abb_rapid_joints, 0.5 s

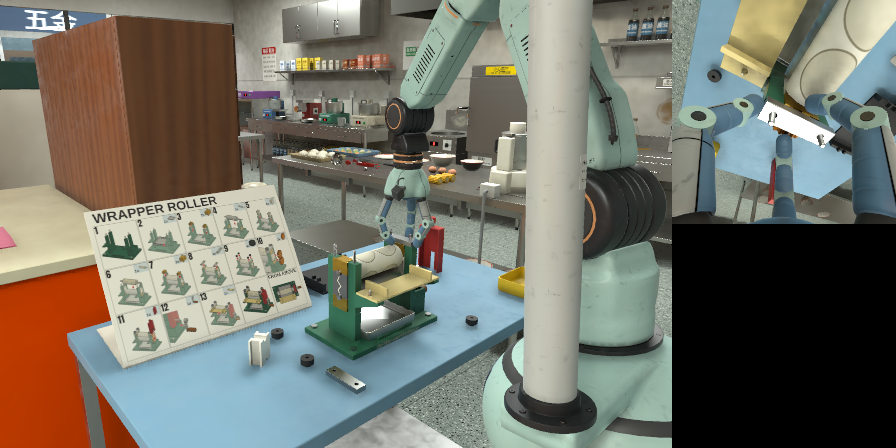R joints 12 15 120 1 40 -13, 397 -84 186, 0 -1 -100, 100 2 0, 45, tips 0 -30 147, 27 16 146, -27 16 146. Torso joints 310. Base. Camera -285 672 501, 74 -61 -27, -64 -77 0
MoveAbsJ [11.7,15.3,119.5,1.0,40.1,-13.3], vmax, fine, tool0;
g_MoveTo 45.4;
Set_thumb [0.0,-30.2,146.8];
Set_index [26.6,15.6,146.3];
Set_middle [-26.7,15.5,146.2];
Set_torso [310.4];
Set_base [0.0,0.0,0.0];

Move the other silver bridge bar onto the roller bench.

g_MoveTo 36.9;
Set_thumb [0.0,-32.0,146.8];
Set_index [19.3,11.9,146.3];
Set_middle [-20.4,11.8,146.2];
Set_base [-0.1,0.1,0.0];
